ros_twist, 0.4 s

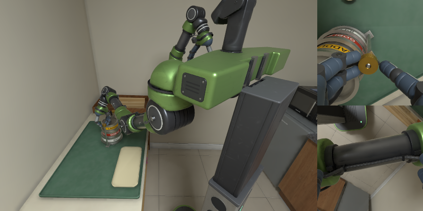R 276 -197 1513, 0 0 -100, 100 0 0, 126, tips 0 -75 146, 12 74 147, -12 74 147. L 719 219 1043, 0 0 -100, -9 100 0, 25, tips 0 21 146, 12 -21 147, -12 -21 147. Base. Camera -204 534 1697, 65 -59 -48, -66 -75 3

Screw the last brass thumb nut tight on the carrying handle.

right_twist: {linear: {x: 0.000, y: 0.000, z: 0.000}, angular: {x: 0.00, y: 0.00, z: 0.00}}
right_gripper: {position: 0.126}
right_thumb: {thumb_x: 0.000, thumb_y: 0.000, thumb_z: 0.000}
right_index: {index_x: 0.000, index_y: 0.000, index_z: 0.000}
right_middle: {middle_x: 0.000, middle_y: 0.000, middle_z: 0.000}
left_twist: {linear: {x: 0.000, y: 0.000, z: -0.001}, angular: {x: 0.00, y: 0.00, z: -0.04}}
left_gripper: {position: 0.015}
left_thumb: {thumb_x: 0.000, thumb_y: -0.010, thumb_z: 0.000}
left_index: {index_x: 0.000, index_y: 0.017, index_z: 0.000}
left_middle: {middle_x: 0.000, middle_y: 0.013, middle_z: 0.000}
cmd_vel: {linear: {x: 0.000, y: 0.000}, angular: {z: 0.000}}
